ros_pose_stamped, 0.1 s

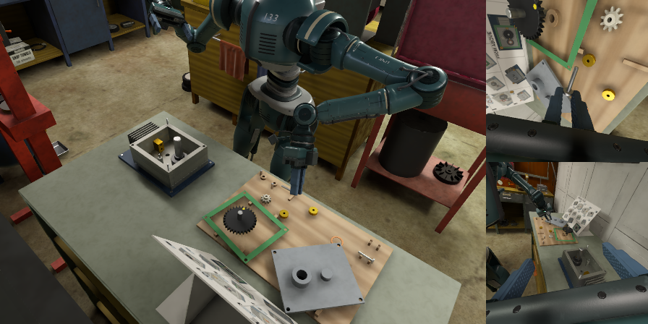R 307 -213 347, 26 93 -26, 90 -14 41, 110. L 346 432 125, 44 40 -81, -87 -5 -50, 15. Base. Camera 869 782 800, -49 -54 -69, -76 65 3
right_pose: {position: {x: 0.3066, y: -0.2125, z: 0.3467}, orientation: {x: -0.512, y: -0.605, z: -0.554, w: 0.256}}
right_gripper: {position: 0.1100}
left_pose: {position: {x: 0.3456, y: 0.4320, z: 0.1245}, orientation: {x: -0.725, y: 0.615, z: -0.040, w: 0.308}}
left_gripper: {position: 0.0147}
base: {forward: 0.0000, left: 0.0000, turn_left: 0.000}

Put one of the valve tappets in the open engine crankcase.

right_pose: {position: {x: 0.3067, y: -0.2126, z: 0.3466}, orientation: {x: -0.512, y: -0.604, z: -0.554, w: 0.256}}
left_pose: {position: {x: 0.3664, y: 0.3806, z: 0.1351}, orientation: {x: -0.719, y: 0.610, z: -0.058, w: 0.328}}
left_gripper: {position: 0.0123}
